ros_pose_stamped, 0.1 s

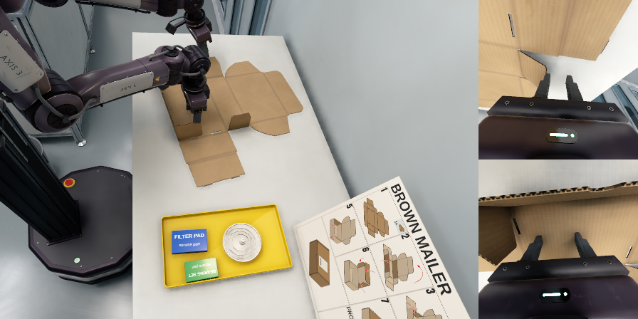R 436 -40 865, 1 0 -100, -2 100 0, 65. L 546 212 901, 27 4 -96, -13 99 0, 31. Base. Camera 242 -641 1589, 32 46 -83, 92 -35 16
right_pose: {position: {x: 0.4360, y: -0.0399, z: 0.8648}, orientation: {x: -0.010, y: 1.000, z: 0.000, w: 0.005}}
right_gripper: {position: 0.0646}
left_pose: {position: {x: 0.5460, y: 0.2118, z: 0.9011}, orientation: {x: -0.065, y: 0.988, z: 0.011, w: 0.138}}
left_gripper: {position: 0.0313}
base: {forward: 0.0000, left: 0.0000, turn_left: 0.000}

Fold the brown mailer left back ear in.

right_pose: {position: {x: 0.4332, y: -0.0411, z: 0.8524}, orientation: {x: -0.011, y: 1.000, z: -0.002, w: 0.003}}
right_gripper: {position: 0.0647}
left_pose: {position: {x: 0.5491, y: 0.1774, z: 0.9141}, orientation: {x: -0.037, y: 0.995, z: -0.001, w: 0.096}}
left_gripper: {position: 0.0337}
base: {forward: -0.0001, left: 0.0000, turn_left: 0.000}
